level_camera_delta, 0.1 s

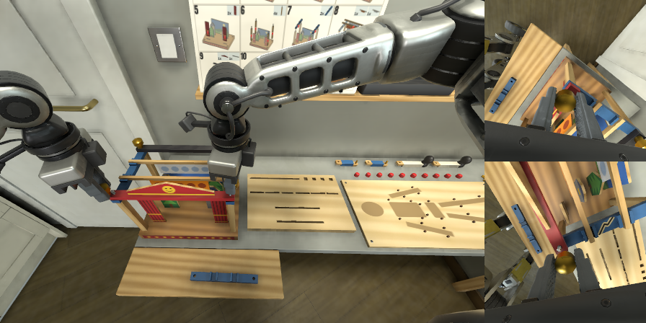R -22 332 245, 0 100 0, 20 0 98, 26. L -299 335 229, 0 100 0, -39 0 92, 26. Base. Head -7 47. Camera 594, 0 73 68, 100 0 0

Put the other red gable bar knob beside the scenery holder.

R529501526500525499494 L502521463500526500494 B500500500
